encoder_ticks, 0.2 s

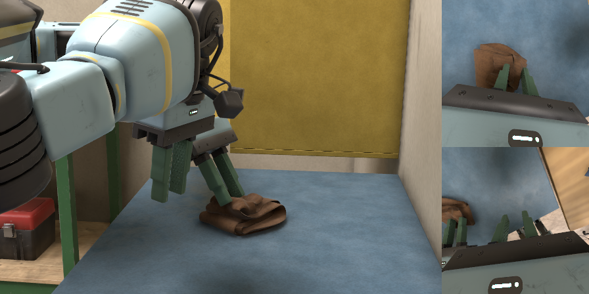R joints 113 50 -71 113 100 -104 98, 444 -221 123, -12 7 -99, -55 -83 1, 29. L joints 118 16 -95 103 61 -65 58, 531 -57 56, 43 -33 -84, -60 -80 1, 26. Torso joints 376. Base. Camera 479 -968 370, 4 97 -25, 100 -4 0
3335,2613,1238,3334,3186,867,3168,29,3396,2232,966,3224,2742,1307,2706,26,376,0,0,2048

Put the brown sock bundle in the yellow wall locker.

3335,2613,1238,3334,3186,867,3168,29,3413,2232,984,3227,2764,1286,2706,26,376,0,0,2048
